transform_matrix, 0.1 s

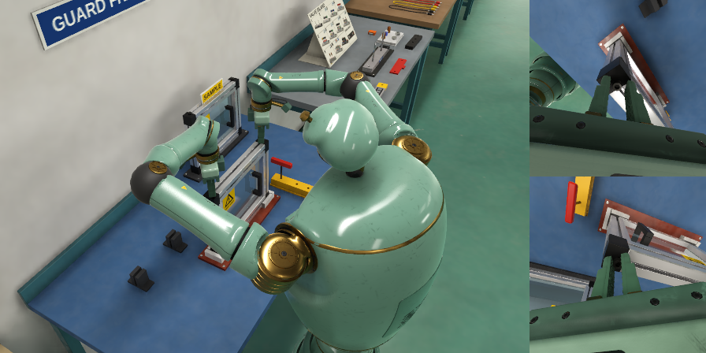R 566 -197 305, 0 4 -100, -75 66 3, 12. L 481 90 306, -1 0 -100, 85 -53 -1, 22. Base. Camera -330 645 1201, 54 -52 -66, -70 -72 -1
right matrix: -0.657 -0.754 -0.003 0.566 -0.754 0.656 0.039 -0.197 -0.027 0.028 -0.999 0.305; gripper: 0.012
left matrix: 0.529 0.848 -0.009 0.481 0.848 -0.529 0.005 0.090 -0.001 -0.010 -1.000 0.306; gripper: 0.022
base: 0.000 0.000 0.000

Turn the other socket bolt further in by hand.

right matrix: -0.940 -0.341 -0.001 0.565 -0.340 0.939 0.042 -0.197 -0.014 0.040 -0.999 0.306; gripper: 0.000
left matrix: 0.051 0.998 -0.020 0.481 0.999 -0.052 -0.002 0.090 -0.003 -0.020 -1.000 0.306
